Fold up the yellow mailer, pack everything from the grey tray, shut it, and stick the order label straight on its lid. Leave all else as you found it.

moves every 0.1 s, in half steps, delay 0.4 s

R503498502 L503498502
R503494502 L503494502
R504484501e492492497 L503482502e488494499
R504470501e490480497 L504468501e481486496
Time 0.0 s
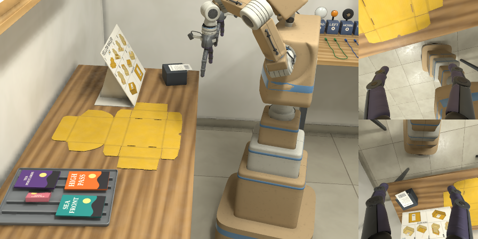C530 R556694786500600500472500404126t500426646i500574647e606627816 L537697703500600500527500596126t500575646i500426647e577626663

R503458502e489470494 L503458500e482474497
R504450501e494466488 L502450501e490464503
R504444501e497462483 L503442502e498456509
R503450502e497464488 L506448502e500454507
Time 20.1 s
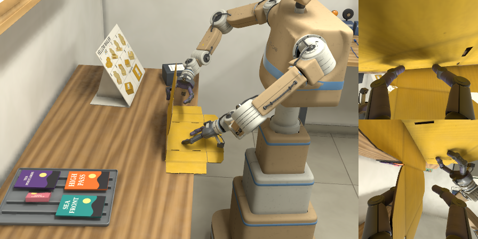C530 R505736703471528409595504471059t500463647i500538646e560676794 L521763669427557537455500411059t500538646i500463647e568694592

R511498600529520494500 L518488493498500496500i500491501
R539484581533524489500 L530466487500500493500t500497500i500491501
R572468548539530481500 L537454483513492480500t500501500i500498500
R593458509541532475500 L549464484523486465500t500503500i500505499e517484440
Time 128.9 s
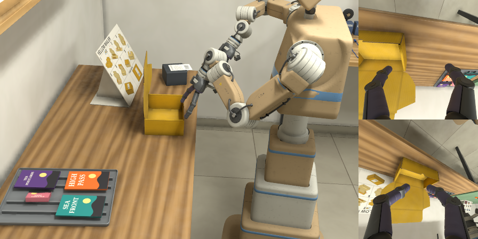C530 R547716732442576471545500410036t500474646i500526647e610656800 L516725667454589495509499400117t500567646i500434647e567705614

B490545416
B489546415
B489544417
B490544416
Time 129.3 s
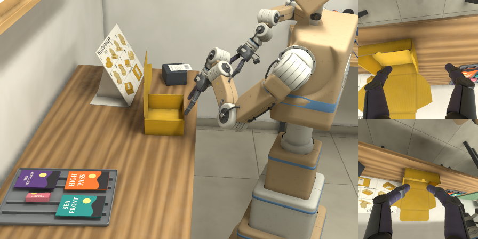C530 R565716731437577485523500403036t500474646i500526647e642656783 L520725674454589506486500401117t500567646i500434647e558705611

B490543418
B490543419
B490542421
B490540425
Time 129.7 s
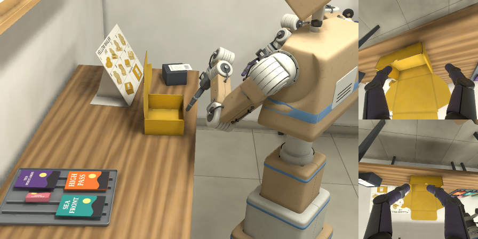C530 R584715724436576502498500400036t500474646i500526647e671656756 L526725680457589518461500408117t500567646i500434647e547705611

B491538429
B491535433
B492532440
B493529446
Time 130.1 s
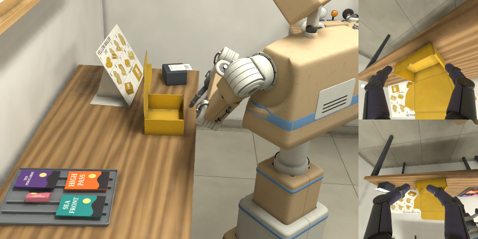C530 R600715714438577517474500403036t500474646i500526647e692656724 L533725686463589527441500420117t500567646i500434647e537705613

B493526451
B494522458
B495519464
B496514472
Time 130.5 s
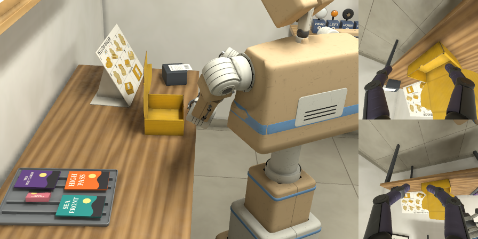C530 R611716703442576529456500410036t500474646i500526647e704656693 L540725689469589534426500433117t500567646i500434647e529705617

B497510480
B498507488
hold
hold
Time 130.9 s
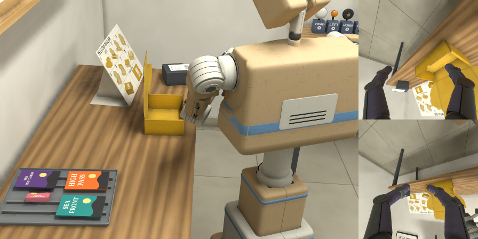C530 R617715695447577536444500417036t500474646i500526647e708656670 L544725690473589538418500443117t500567646i500434647e524705620

hold
L481500476500502500500
L471504466498502499500e469516477
L478504476
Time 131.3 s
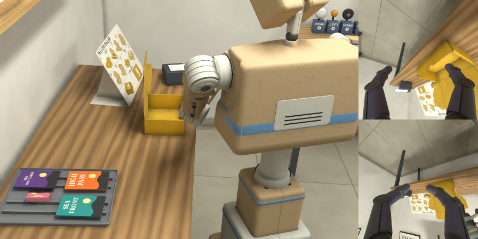C530 R618716694447577537443500418036t500474646i500526647e709656666 L545725690474589538417500445117t500567646i500434647e523705621

hold
L500498497500500500500
hold
hold
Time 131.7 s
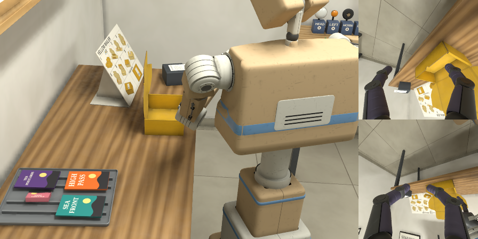C530 R618715694447577537443500418036t500474646i500526647e708656667 L541726686475589538416500446117t500567646i500434647e520707618

L492500491
hold
R498496496
hold
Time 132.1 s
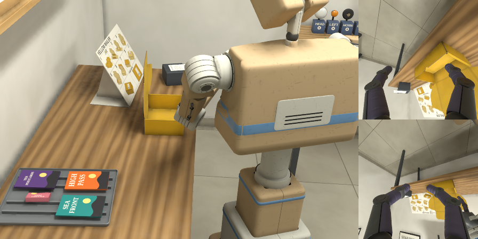C530 R618716694447577537443500418036t500474646i500526647e708656667 L541726686475589538416500446117t500567646i500434647e519707617

hold
L481498489522510494500
L463498475543520489500
L455496467544526490500
L455496467540526497500
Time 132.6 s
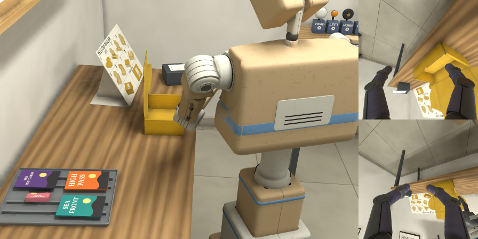C530 R617715694447577537443500418036t500474646i500526647e708656667 L541726685475589538416500446117t500567646i500434647e518708617

L454496468533522502500
L451498466528522506500
L450498463521522508500
L451496462516522509500e447478411
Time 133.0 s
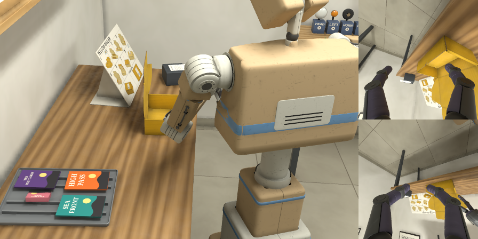C530 R617715693447577537443500418036t500474646i500526647e708656667 L535726682486579560411516458117t500567646i500434647e505714602

L455496464510520507500e451470439
L453500463504518505500e435448460
L450504460498514503500e431434466
L443504456493512502500e423414466
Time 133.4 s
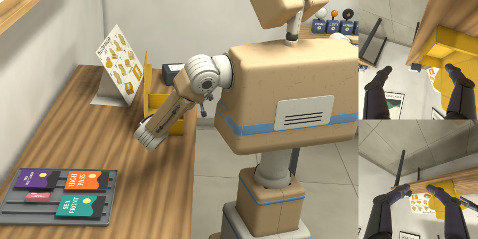C530 R617715694447577537443500418036t500474646i500526647e709656666 L524725675495564576404519477117t500567646i500434647e484709583

L438500449490508503500
L433498446486504499500
L433500446482498497500
L430502443480492497500
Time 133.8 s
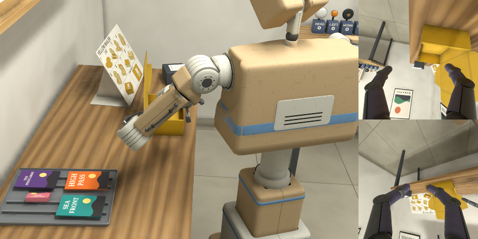C530 R617715694447577537443500418036t500474646i500526647e708656667 L513725667503561579401515492117t500567646i500434647e467694569

L430500440479484495500
L428500437478478493500
L427500434478474493500
L428502432479468492500
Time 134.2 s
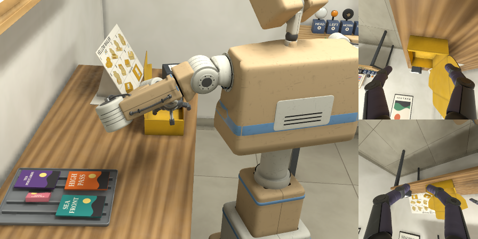C530 R617715693447577537443500418036t500474646i500526647e708656667 L501725657505568573401515492117t500567646i500434647e458677564

R501498498 L428502432480464493500
L423502429480460493500
L425504427482456494500
L429504428484454495500
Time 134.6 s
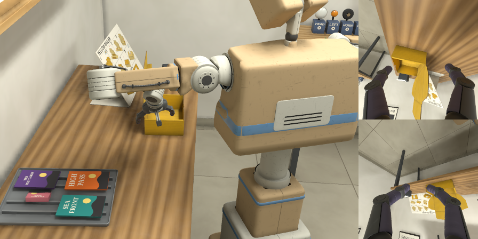C530 R617715693447577537443500418036t500474646i500526647e708656667 L483726642497580560406517472117t500567646i500434647e453641561

L427504427485452497500
L428504429487450498500
L429506428486448499500
L432506427487448500500
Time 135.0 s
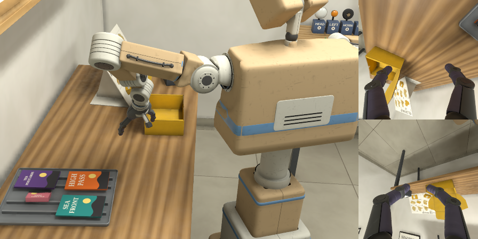C530 R617715694447577537443500418036t500474646i500526647e708656667 L468728628487587547418517446117t500567646i500434647e456626561

L432506427489448502500
L434506431489450502500
L434506431490450503500
L439506435491452506500
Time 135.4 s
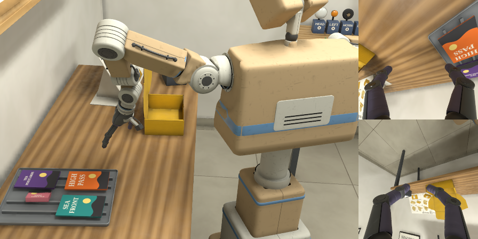C530 R617715693447577537443500418036t500474646i500526647e708656667 L452729613474592530444511418117t500567646i500434647e459618561

L450516446492458504500
L475544469495476504500
L494566491
L502570497
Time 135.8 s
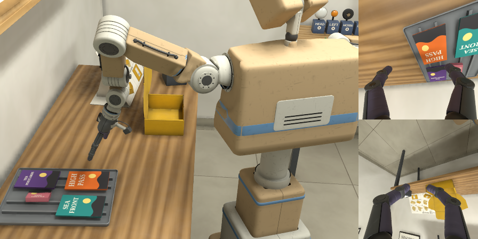C530 R617715694447577537443500418036t500474646i500526647e708656667 L437731598466593512479504402117t500567646i500434647e460617562

L504556498500502500500
L504530498
hold
hold
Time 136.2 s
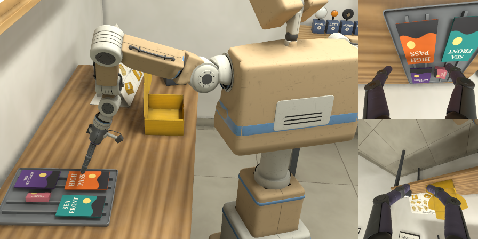C530 R617715694447577537443500418036t500474646i500526647e708656667 L430742590463593501498500400117t500567646i500434647e455630562

hold
hold
L503498500
L504496501
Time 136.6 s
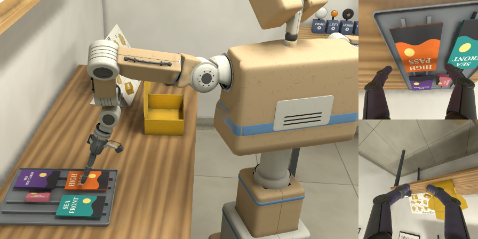C530 R617715693447577537443500418036t500474646i500526647e708656667 L430749590463593501498500400117t500567646i500434647e454634562

L504496501
hold
hold
L499514492500494500500
L498530486500488500500
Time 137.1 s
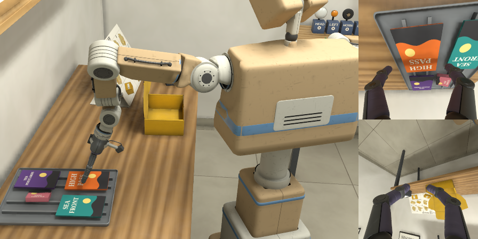C530 R617715693447577537443500418036t500474646i500526647e708656667 L430749591463593501498500400117t500567646i500434647e454634562

L500540487500490500500
L500542493
L502538497
L503524500
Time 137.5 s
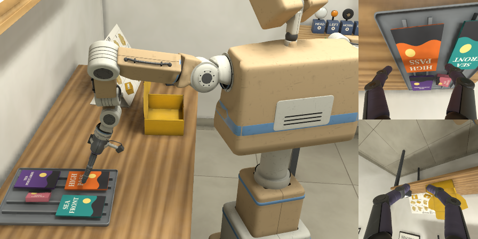C530 R617715694447577537443500418036t500474646i500526647e708656667 L430750590463593500499500400117t500567646i500434647e454636561

L504512498
L502502497
hold
hold
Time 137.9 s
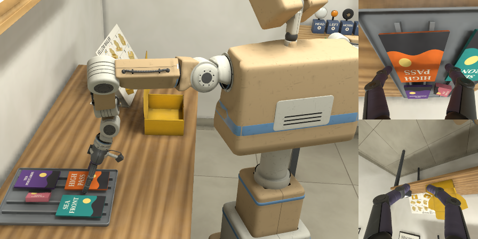C530 R617715693447577537443500418036t500474646i500526647e708656667 L430759589463593499504500400117t500567646i500434647e453646560

Lt500494500i500505500
Lt500488500i500511500
Li500511500
Lt500500501i500503501
Lt500497501i500508502
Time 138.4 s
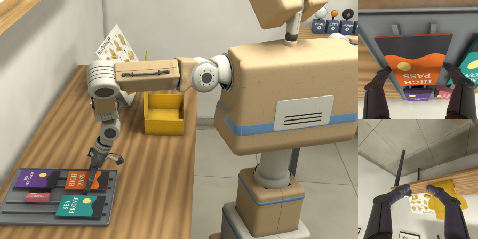C530 R617715694447577537443500418036t500474646i500526647e708656667 L430761589463593499504500400117t500567646i500434647e453648559

Lt500492501i500515502
Lt500490501i500516502
Lt500488501i500517501
L501494498
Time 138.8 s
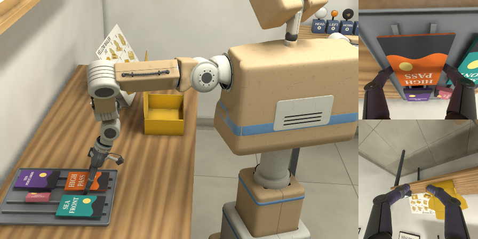C530 R617715693447577537443500418036t500474646i500526647e708656667 L430761589463593499504500400103t500560647i500441647e453648559

L503472500i500517500
L506448502500502500500
L519432511500508500500
L538428526500516500500e506434519
L569444548500530497500e504460515
L591466562498540493500e497504510
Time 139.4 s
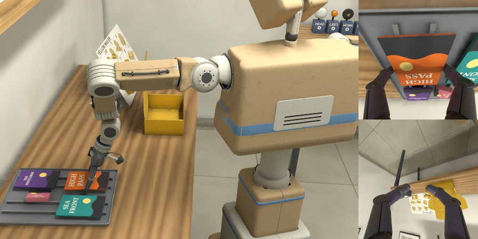C530 R617715693447577537443500418036t500474646i500526647e708656667 L430758589463593499504500400100t500559647i500443647e453643560

L586478559497538490500e494532501
L572482551497532490500e492552497
L566484546497530490500e497596478
L552486534498524493500e503624472
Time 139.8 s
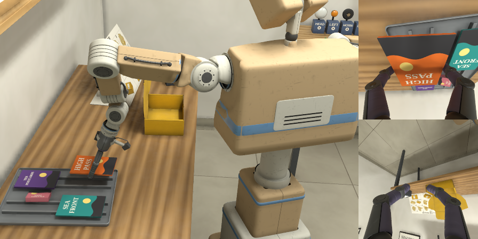C530 R617715694447577537443500418036t500474646i500526647e708656667 L438746595463593503491500400100t500559647i500443647e454634563

L535490523498516496500e503594492
L527494515497512498500e502556511
L524492518497510498500e497524528
L525494516496510495500e496506529
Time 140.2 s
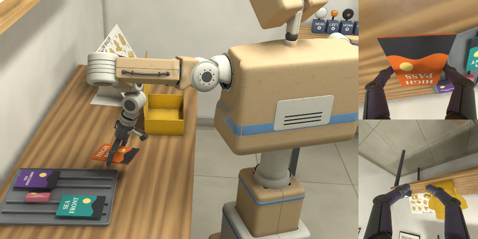C530 R617715694447577537443500418036t500474646i500526647e708656667 L455742607472595510465499406100t500559647i500443647e453645561

L523492517498510496500e496496529
L522492514498510496500e496490529
L521490515498510496500e498490533
L523492517496510495500e496492532
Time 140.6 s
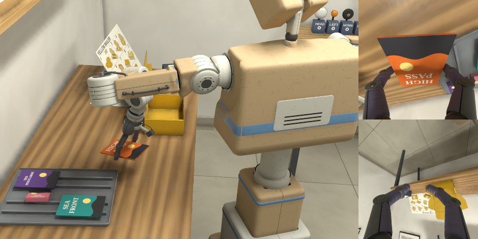C530 R617715694447577537443500418036t500474646i500526647e708656667 L463741612476597511455499411100t500559647i500443647e453658564

L525492516496510495500e498492536
L541488528496516495500e499484559
L561484542494526495500e502480591
L569480551491532496500e511476610
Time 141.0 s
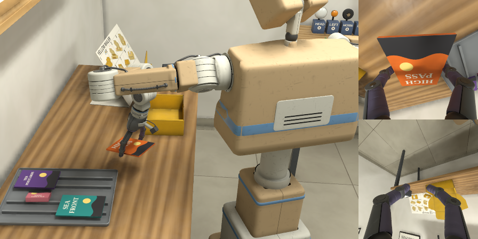C530 R617715694447577537443500418036t500474646i500526647e708656667 L467740615479597511449498414100t500559647i500443647e452656568

L582478561492538497500e523466624
Re500502500 L598476573496544499500e544450642
L596478589508550503500e562440638
L582480605522552507500e558450603
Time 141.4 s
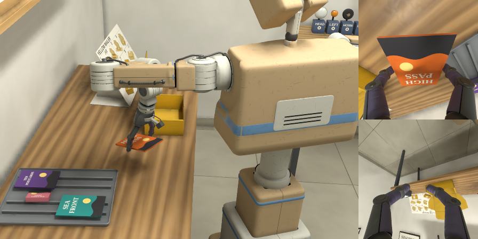C530 R617715693447577537443500418036t500474646i500526647e708656667 L476738622484598510438498422100t500559647i500443647e452653581

L549488618528548506500e537486557
L517496629523544502500
L493502634518540499500
L482504636516538499500
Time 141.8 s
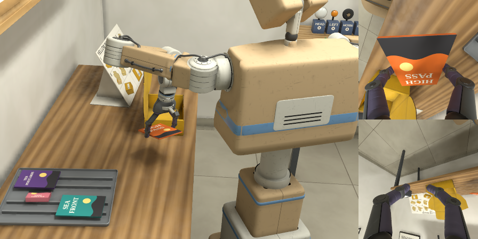C530 R617716694447577537443500418036t500474646i500526647e708656667 L494734638487598512416496445100t500559647i500443647e461644609

L480506632512534501500
L481508630507530500500
L484512620506522499500
L486516604506512499500
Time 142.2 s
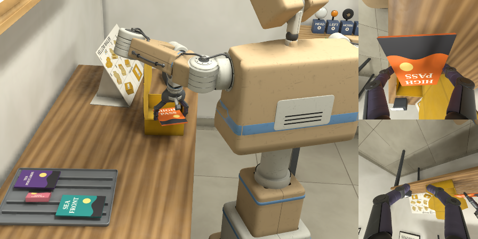C530 R617715694447577537443500418036t500474646i500526647e708656667 L500734669493594532402500479100t500559647i500443647e467644619

L485518584
L487516565503500500500
L491510538
hold
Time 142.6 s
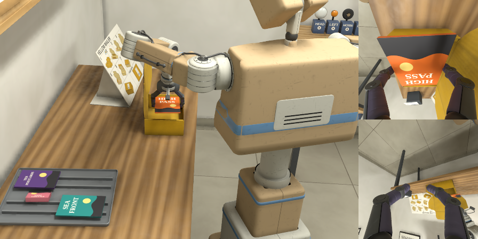C530 R617715694447577537443500418036t500474646i500526647e708656667 L497736694499593536400500497100t500559647i500443647e473647626

L496500499
hold
hold
L498498496502500501500
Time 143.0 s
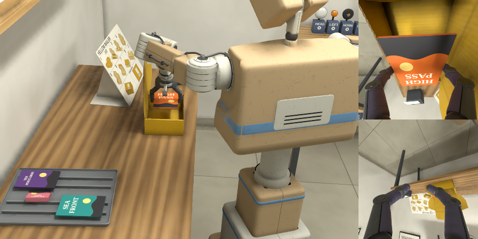C530 R617716694447577537443500418036t500474646i500526647e708656667 L496739709500593537400501500100t500559647i500443647e482652634

hold
L501504496
L499528494
L498552496
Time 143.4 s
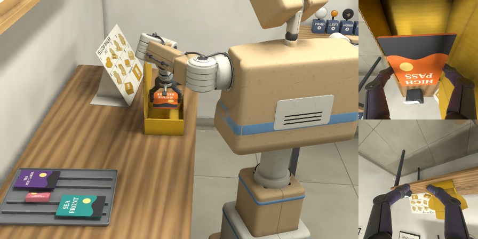C530 R617715694447577537443500418036t500474646i500526647e708656666 L495740709500593537400500499100t500559647i500443647e483652634

L499568494e521540508
L499568494
L499554494
L499542494
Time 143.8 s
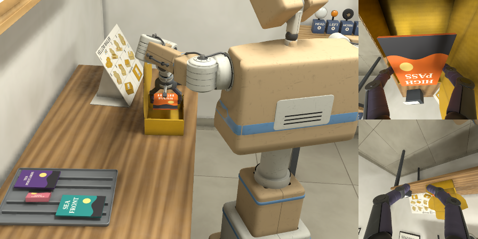C530 R617715694447577537443500418036t500474646i500526647e708656666 L495742709500593538400500499100t500559647i500443647e483654634

L498532496
L501524496
L500510497
hold
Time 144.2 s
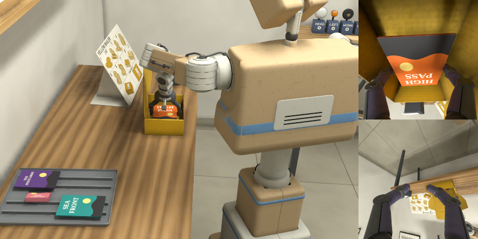C530 R617716694447577537443500418036t500474646i500526647e708656667 L495757708500593537400500500100t500559647i500443647e487662635

hold
L500498497500500500500
hold
hold
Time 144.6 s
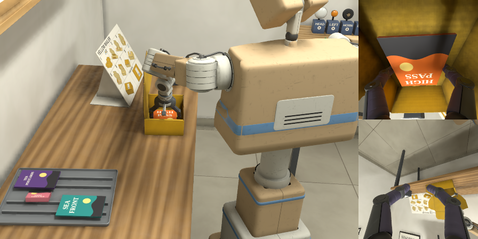C530 R617715694447577537443500418036t500474646i500526647e708656667 L495762708500593538400500500100t500559647i500443647e489666635

hold
Lt500491500i500513501
Lt500497501i500504501
Lt500501500i500499500
Lt500503500i500497500
Lt500505500i500495500
Lt500508500i500491500
Li500490500
Lt500503499i500492499
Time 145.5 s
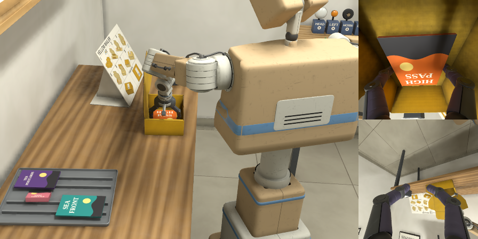C530 R617715694447577537443500418036t500474646i500526647e708656667 L495762709500593538400500500102t500560647i500441647e489666635

Li500498500
Lt500499500i500502500
L500492497
L500468497
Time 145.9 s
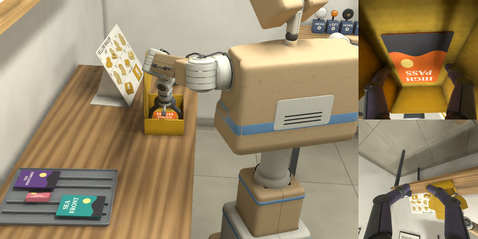C530 R617715694447577537443500418036t500474646i500526647e708656667 L495762709500593538400500500120t500568647i500432647e489667635

L501440496
L501412496
L500396490
L505404464
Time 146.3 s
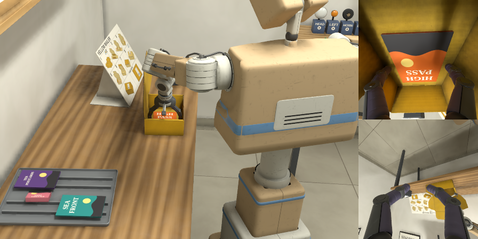C530 R617715694447577537443500418036t500474646i500526647e708656666 L495761709500593538400500500118t500568646i500433647e488666635

L510424436
L511454428e459464465
L512478434
L512492434497494500500
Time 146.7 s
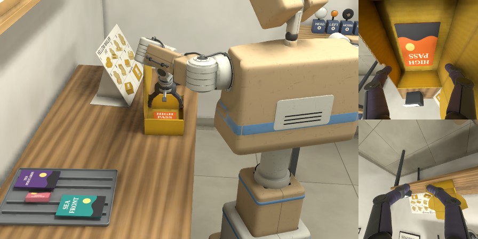C530 R617715694447577537443500418036t500474646i500526647e709656666 L495743707500592539400500499118t500567646i500433647e482655633

L510496430497486500500
L510494416497478498500
L510496398496474499500
Re498500503 L512496382491470498500e485490479
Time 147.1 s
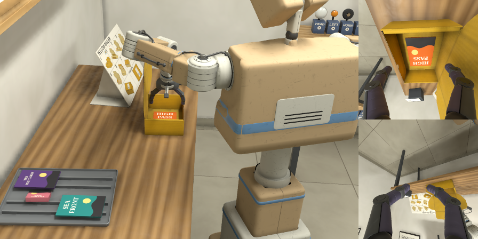C530 R617715694447577537443500418036t500474646i500526647e709656666 L498734691499592538400500498118t500567646i500433647e471647623

L514496373487468498500e494482488
L508496372481468499500e497478490
L498494372475466497500e499470494
L478496375470462493500e484472471
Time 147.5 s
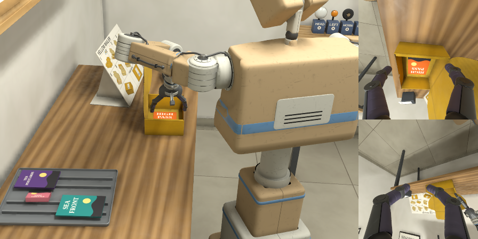C530 R617715694447577537443500418036t500474646i500526647e709656666 L499734674493593536402500482118t500567646i500433647e466647618

L459496377467460491500
L440498383471460486500
L425498393477460483500
L418500395489460484500
